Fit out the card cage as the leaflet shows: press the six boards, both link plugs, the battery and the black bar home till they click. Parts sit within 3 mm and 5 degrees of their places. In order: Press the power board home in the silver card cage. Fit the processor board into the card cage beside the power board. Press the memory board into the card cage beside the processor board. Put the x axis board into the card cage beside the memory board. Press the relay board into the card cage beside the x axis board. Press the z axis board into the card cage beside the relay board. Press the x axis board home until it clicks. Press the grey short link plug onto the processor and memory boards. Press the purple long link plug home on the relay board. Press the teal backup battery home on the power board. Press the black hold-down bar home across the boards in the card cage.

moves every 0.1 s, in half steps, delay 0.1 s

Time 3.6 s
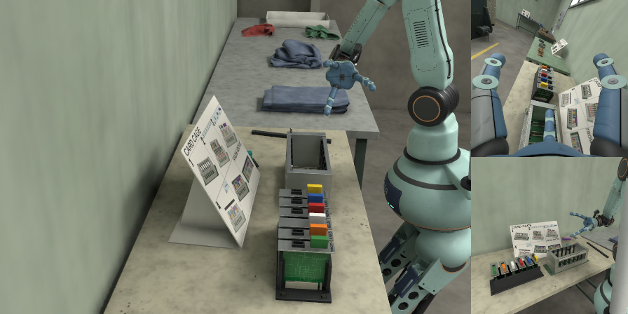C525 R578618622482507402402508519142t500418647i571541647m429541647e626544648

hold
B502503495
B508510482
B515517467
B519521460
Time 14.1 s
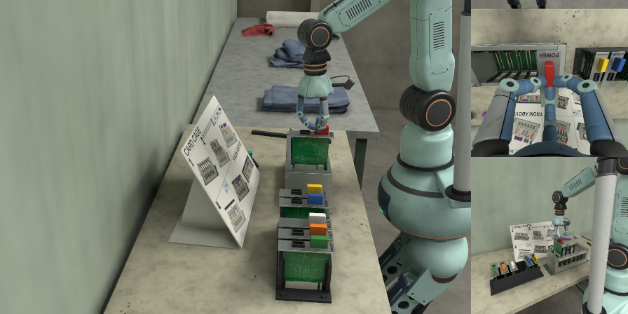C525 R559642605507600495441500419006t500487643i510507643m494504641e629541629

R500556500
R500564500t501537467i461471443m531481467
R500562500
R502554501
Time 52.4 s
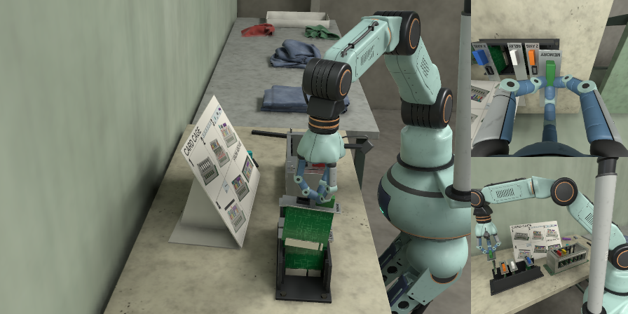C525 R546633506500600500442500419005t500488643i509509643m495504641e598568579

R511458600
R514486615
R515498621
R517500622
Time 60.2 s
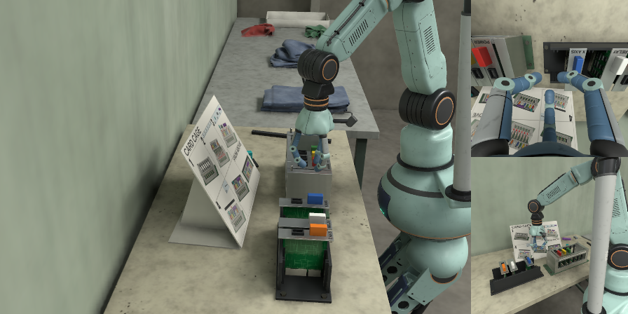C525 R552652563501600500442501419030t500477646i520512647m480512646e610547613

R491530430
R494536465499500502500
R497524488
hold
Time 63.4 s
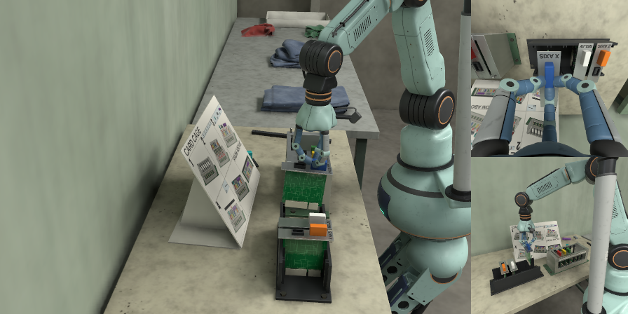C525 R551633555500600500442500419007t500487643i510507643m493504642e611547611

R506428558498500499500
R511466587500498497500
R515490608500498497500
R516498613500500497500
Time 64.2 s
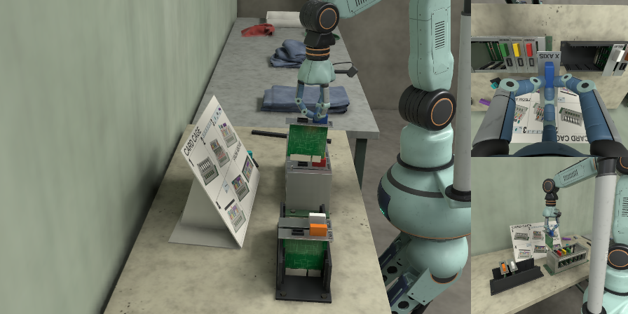C525 R557626599503600496443499418007t500487643i510507643m493504642e632541630

R516500613500500497500
R514500612500500497500
R512502611500500497500i460472445m536479457
R513504607
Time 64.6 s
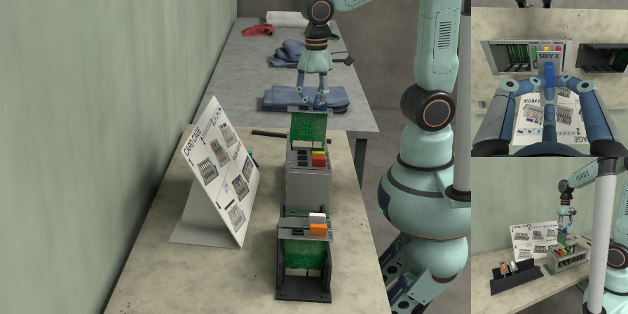C525 R559626620505600495443498418007t500487643i510507643m493504642e640540630

R511516587501498498500
R508532562
R503542535501500498500t501537469m536480459
R500544513
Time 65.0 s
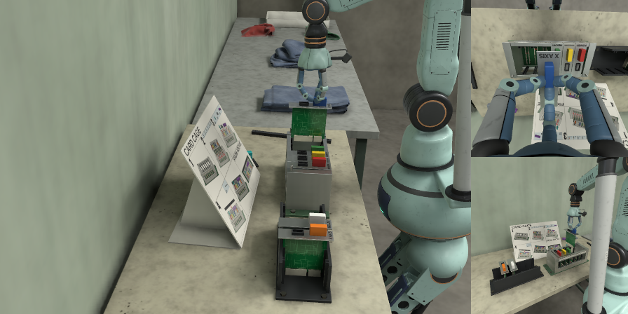C525 R561633635506600494443499418007t500487643i510507643m493504642e639540628

R500534503
hold
R500502500
Rt501537468i460472443
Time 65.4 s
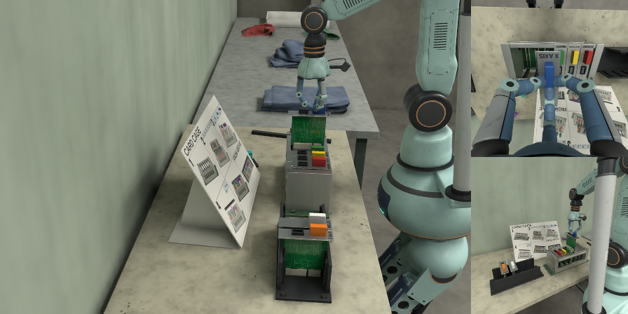C525 R561636635506600495443499418007t500487643i510507643m493504642e637540628

hold
R500502500
R502508501501502498500t501537468m535480460
R502514501
R500518500502502501500
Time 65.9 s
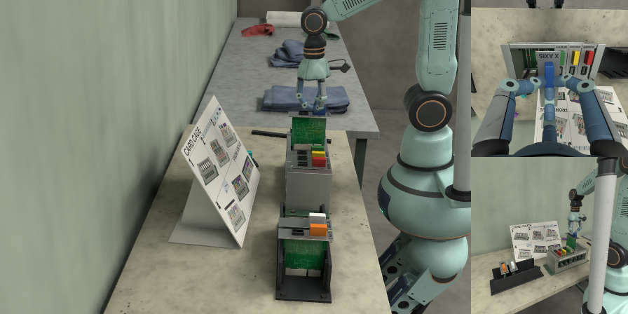C525 R561639635506600495442500418007t500487643i510507643m493504642e636540628

R500518500
R501518498500500500500
R500514500t501537468i460472442m535480461
hold
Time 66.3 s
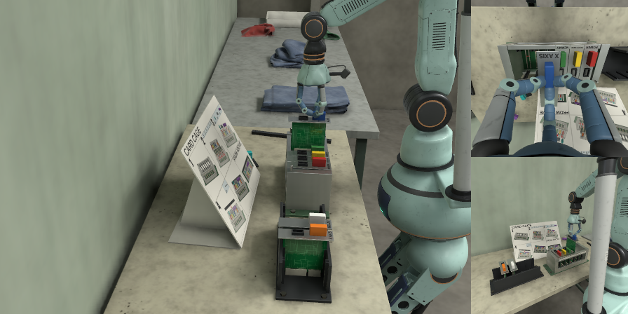C525 R561642635506600495442500419007t500487643i510507643m493504642e635541629

hold
hold
R502526501t501537468m535480463
R502554501
R500568500
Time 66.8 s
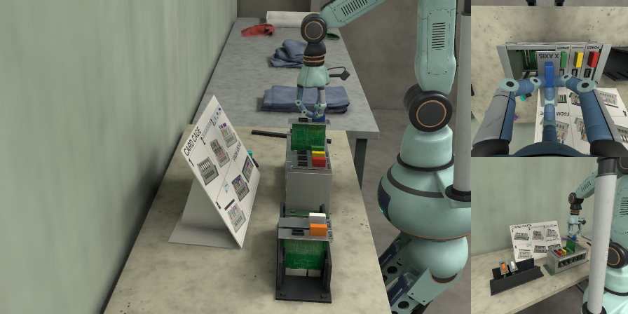C525 R562648635506600495442500419007t500487643i510507643m493504642e632541629

R500566500t501537468i460471441
R501562498
R501554498
R500542500t501537467i460471440
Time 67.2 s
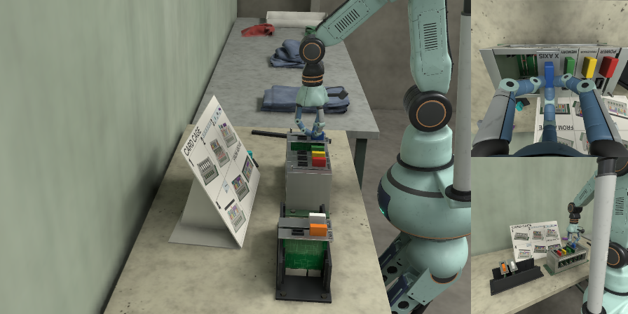C525 R562662635506600495442500419007t500487643i510507643m493504642e623542630

R500532500t501537467m534481464
R500526500t501537467
R500526500t500536469i458476448m537479453
R500532500
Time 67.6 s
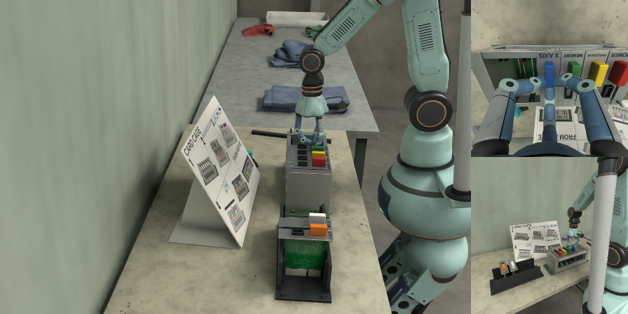C525 R562665635506600495442499419006t500487642i511507643m494504641e620543630

R501534498t500535471i458475449m535479456
R502534497
Rm533479460
hold
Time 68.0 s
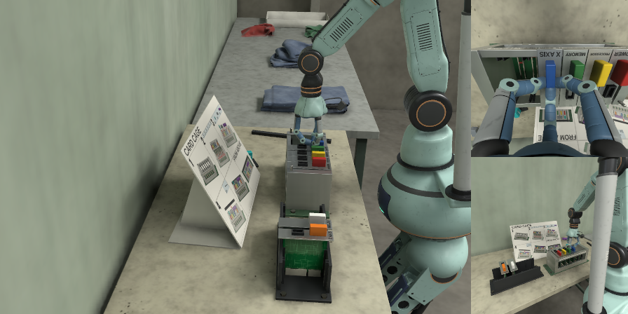C525 R561666635505600494442498418003t500489641i509509643m497504638e619543631

hold
R506522495
R505514494
R505504494
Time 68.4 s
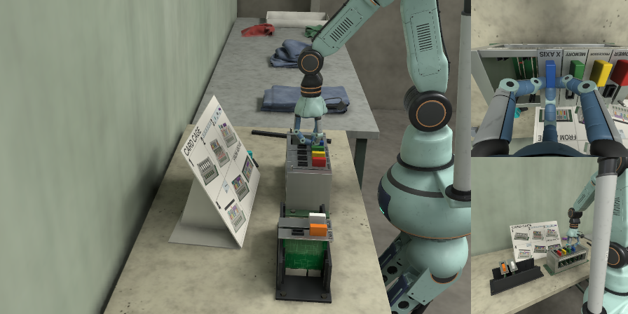C525 R561666635506600494442499418003t500489641i509509643m497504638e620543630

R506496495
R506496495
hold
R505496496
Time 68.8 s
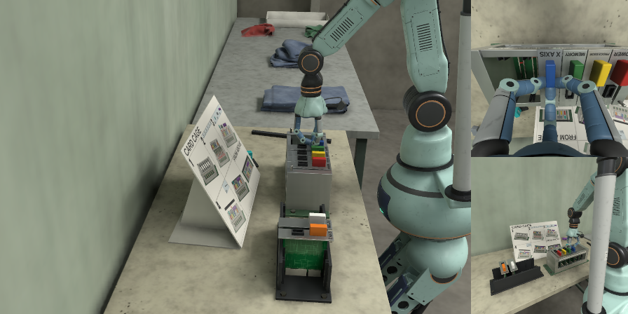C525 R561665635506600495442500418004t500488642i509509643m497504639e620543630

hold
Rt500527481i466477465m527482471
R505500496t500510495i486490491m511493492
Rt500499500i501500500m499500500
Rt500497500i502502500m498502501
R505502496i502501499m498501500
Ri502501500m499501500
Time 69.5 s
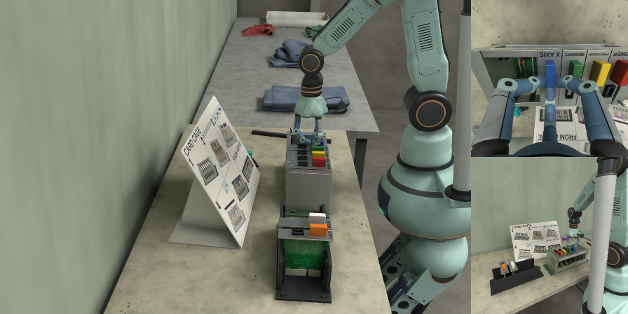C525 R561665635506600495442500419009t500484643i509510643m493505640e620543630

R502498497
R502480497
R501460496i504501501m501500499
R498438480i501500500
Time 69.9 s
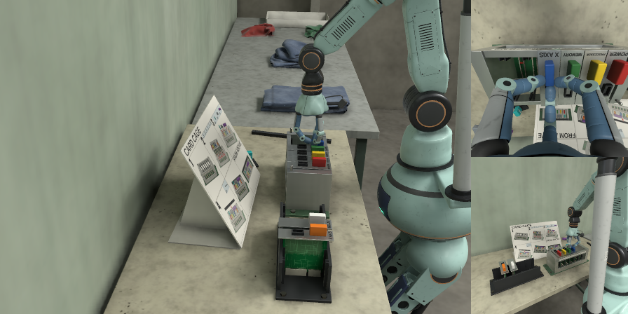C525 R562661635506600495442500419011t500484642i512511644m493506640e624542630

R495430458t500500501i503501500m497502501
R491452424502500501500t500497502i505500501m492504504
R487482399t500494503i506500502m489505505
R484496387499500502500t500494503i505500503m490504505
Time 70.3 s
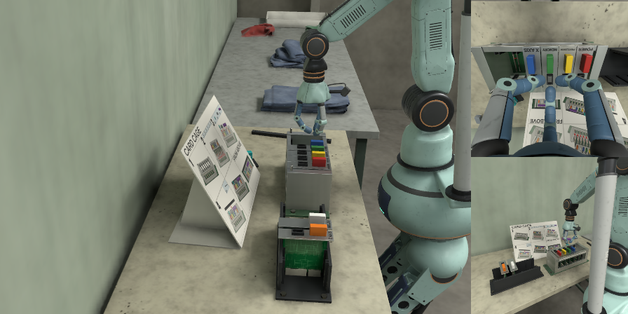C525 R559651616505600497442500419022t500481645i517511645m486510644e629541629

R483500385500500503500t500495502i504500502
R485502382m496501502
R485502382499500502500i501500500m498501501
R485502382499500502500
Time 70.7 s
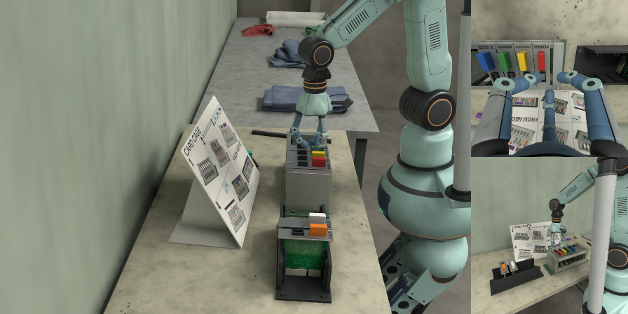C525 R556651591503600498442501419030t500477646i520511646m481511646e622542626

R485502382499500502500
R485502382499500502500
R485502382500500503500
R484502381
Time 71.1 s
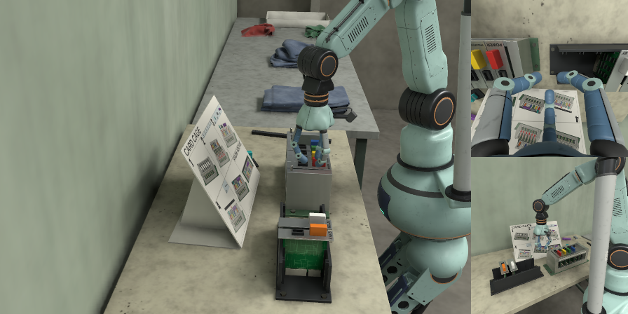C525 R553651569502600499442501419030t500477646i520511646m480512646e612546616

R484502381499500502500
R484502384499500502500
R484504384500500503500
R485512392
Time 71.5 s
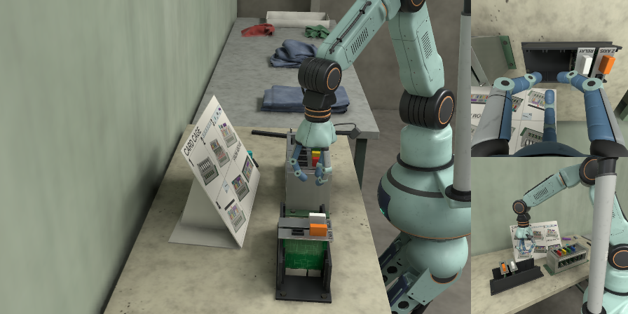C525 R549651541501600501442501419030t500477646i520511646m480512646e604553601

R486522403
R491530437499500502500
R496534469
R499522492
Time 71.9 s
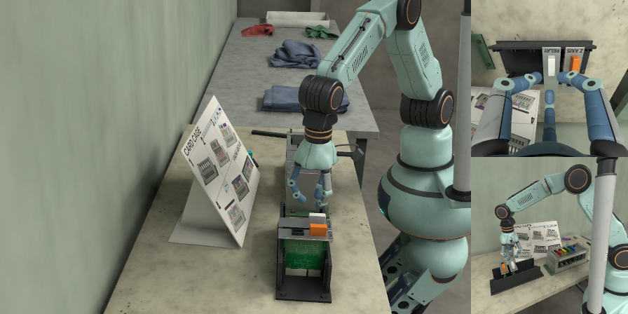C525 R548657529500600501442501419030t500477646i520511646m480512646e599560591

hold
R500500500
hold
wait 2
R502516501
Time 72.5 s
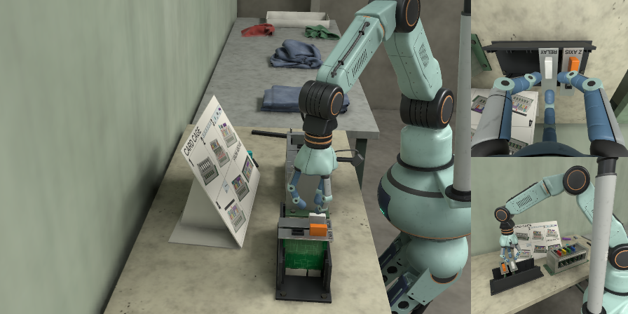C525 R548658529500600500442500419030t500477646i520511646m480512646e598560590

R503530502
R500536503t500508497i489493495m511493495
R499532502t500502500i498499500m502499500
R502520501t500512495i484491492m516491492
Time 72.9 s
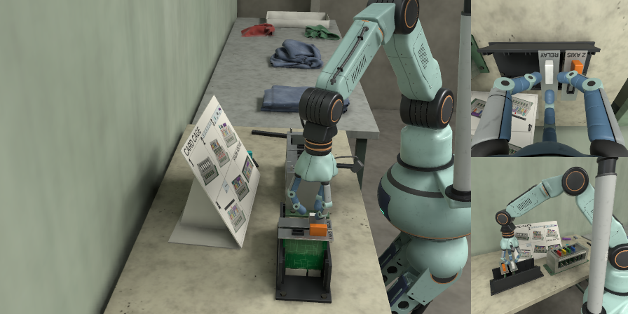C525 R548664529500600500442500419018t500481645i514508644m486508644e597562589

Rt500522488i474485481m526485481
Rt500525485i471483477m529483477
Rt500501500i497498499m502499500
Rt500518490i477486483m522487484
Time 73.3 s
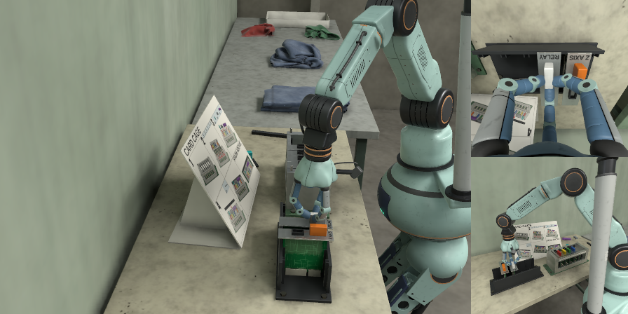C525 R548665529500600500442500419011t500484644i511507643m490506643e597562589

Rt500533475i462478460m536479461
Rt500538468i459476449m540477450
Rt500536469m539477452
Ri461474450
Rt500535470m538477453
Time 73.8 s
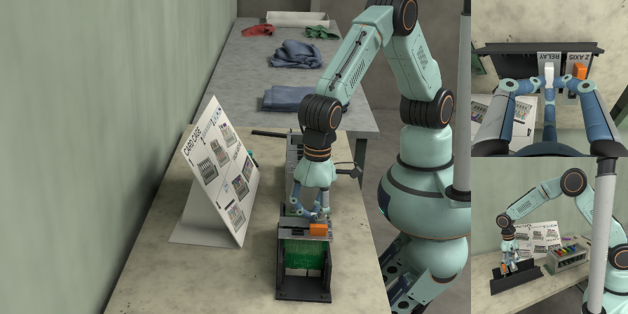C525 R548665529500600500442500419008t500487643i509508643m492506642e597562589

hold
hold
R502478501
R502452501
R500422500
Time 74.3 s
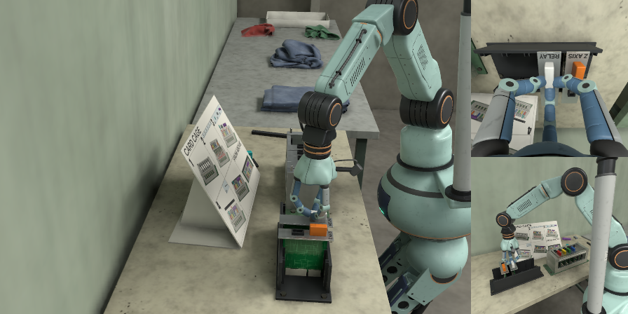C525 R548661529500600500442500419007t500487643i509508643m493505642e598560590

R500398500
R500380500t500534471i461473449m535479456
R501382506
R504400528
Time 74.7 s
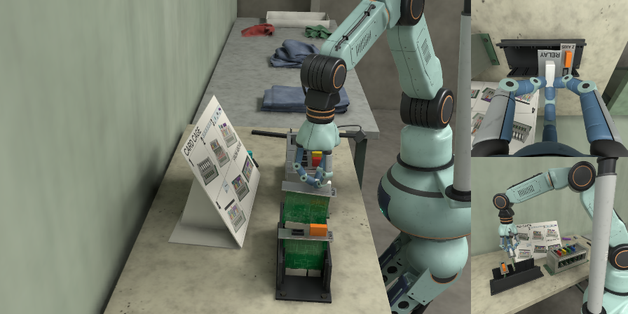C525 R548637530500600500442500419005t500487642i509508643m495504641e603556595

R506420558500498500500
R510454591498498499500
R512484611500500497500i462472449m534479458
R515496618500500497500
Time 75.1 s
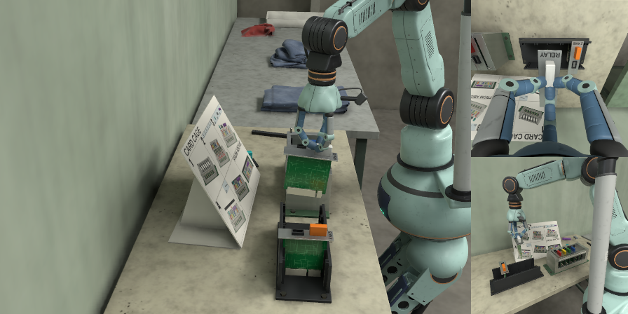C525 R551626551501600499442499418005t500487642i509508643m495504641e610548609

R515500618500500497500
R514500619500500497500
R512500621i462471448m534480458
R515500621500500497500
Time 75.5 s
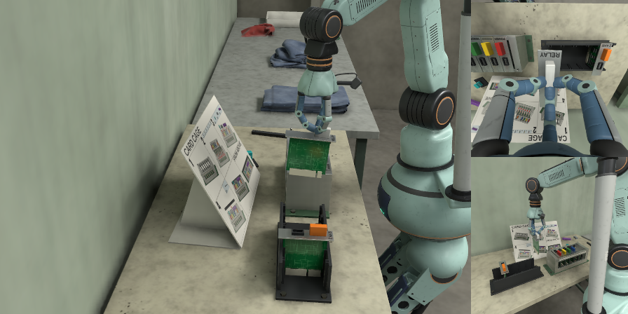C525 R554626577502600497442499418005t500487642i509508643m495504641e621543623

R515500621
R514500619501500498500
R514500619501500498500i462471447m534480459
R512498618500500497500
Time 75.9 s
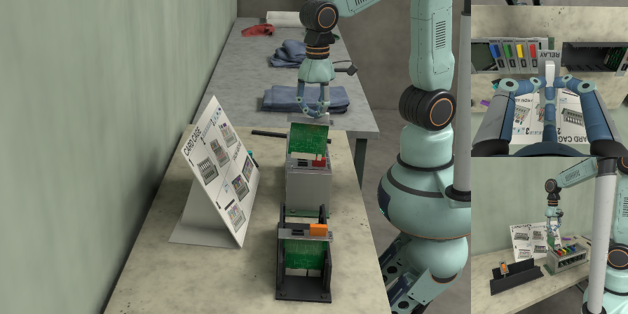C525 R557626599503600496443499418005t500487642i509508643m495504641e634541630

R512498618
R514500619501500498500i462471446m534481460
R514500619502498497500
R513502617
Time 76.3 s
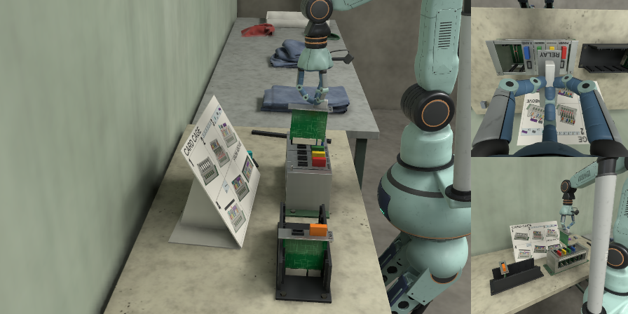C525 R560626625505600495443499418005t500487642i509508643m495504641e641540629

R511508610501500498500
R509522586t501534471m533481461
R505538555501500498500
R501544528
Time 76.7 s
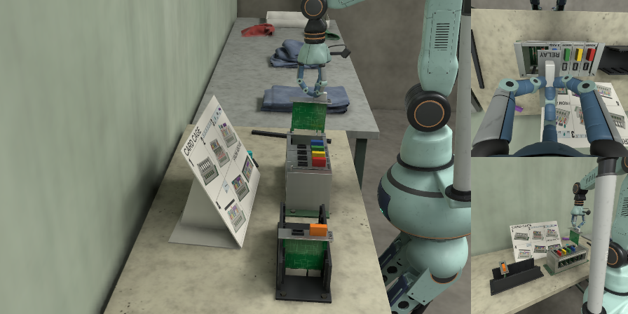C525 R562631643506600494443499418005t500487642i509508643m495504641e639540627

R498542509t501534471i462470445m533481462
R500524500
R501508498
Rt501535471i462470444m533481463
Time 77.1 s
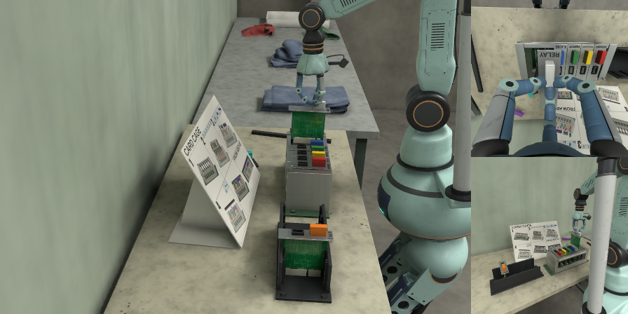C525 R562636644506600495443499418005t500487642i509508643m495504641e636540628

hold
R499500502
R499506502498500499500t501535470i462470443m533482464
R499512502498498499500
R499514502498498499500
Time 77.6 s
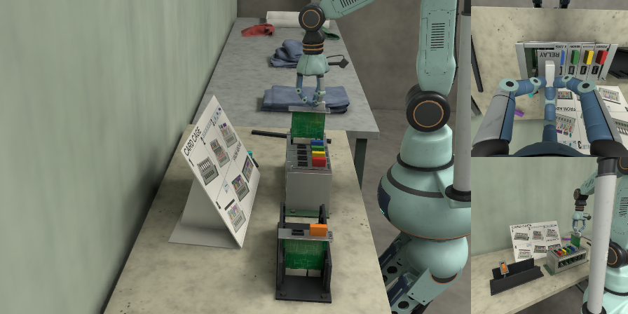C525 R562638645507600494443499418005t500488642i509508643m495504641e635541628

R502516501
R502518501t501535470m532482465
R500518500
R500512500
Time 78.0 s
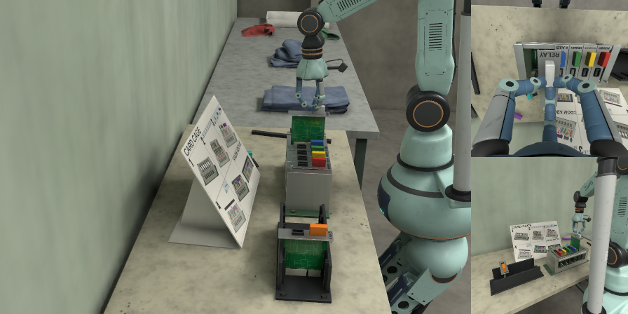C525 R562642645507600494444499417005t500488642i509508643m495504641e633541628

Rt501535470i462469442m532482466
hold
hold
R500526500t501535470i462469441m531483467
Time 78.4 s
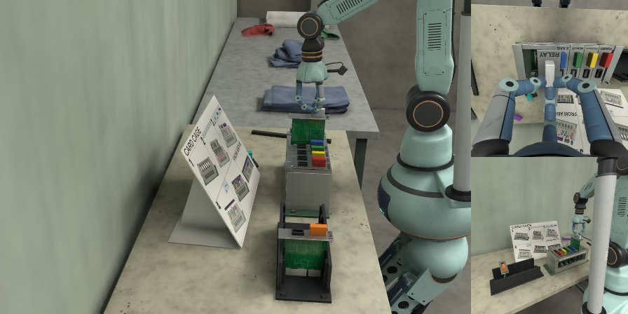C525 R562643645507600494444499417005t500487642i510508643m495504641e633541629

R501552498
R501566498501500498500
R500566500
R500562500t501535470i462469440m531483468
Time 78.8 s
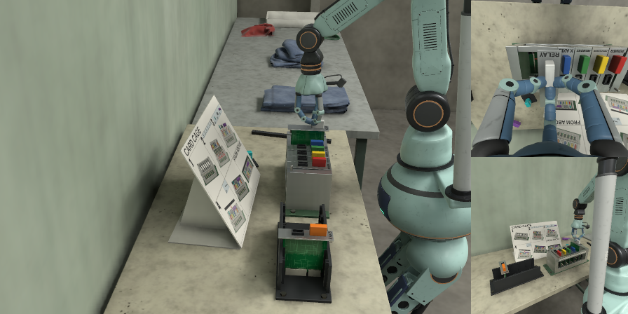C525 R562657645508600494444500417005t500487642i510508643m495504641e625542630

R500554500
R500544500
R501532498t501535469i462469439m530484469
R501524498t501535469
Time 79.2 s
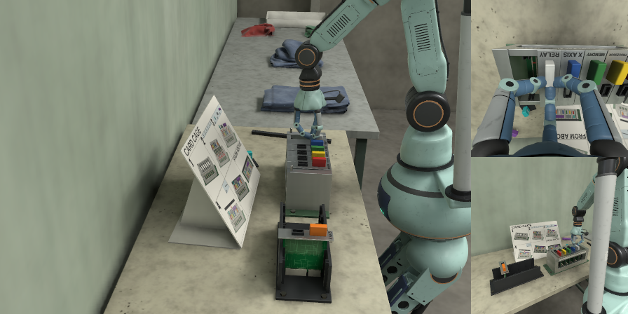C525 R562665645508600494444500417005t500487642i510508642m496504641e619543632

R500526500t500534471i460475451m534479455
R500532500
R501534498
Rt500533473i462474452m533479459
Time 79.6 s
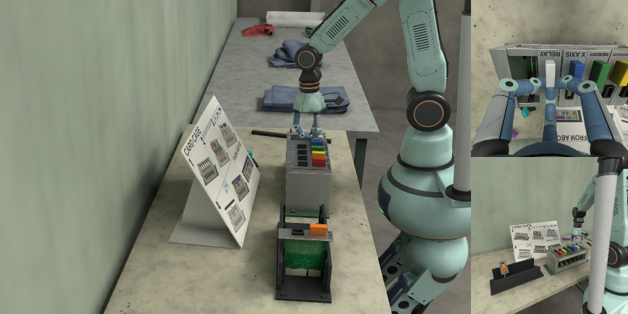C525 R562666645507600493444498417003t500489641i508510642m498504638e617543632

R505530496t500532474i462473452m532479461
hold
hold
R505522496
R506514495
